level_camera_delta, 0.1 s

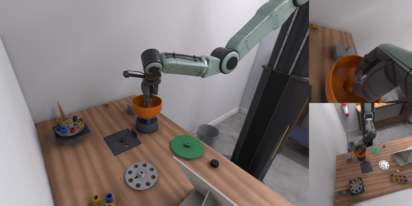R -21 386 713, -1 100 0, 4 0 100, 18, tips 19 37 148, 31 77 150, 6 73 149, -13 52 67. Base. Camera 1401, 2 48 88, 100 -3 0

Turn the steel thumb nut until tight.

R500501500500498499499t500499500i500501500m500501500r500500500 B500500500
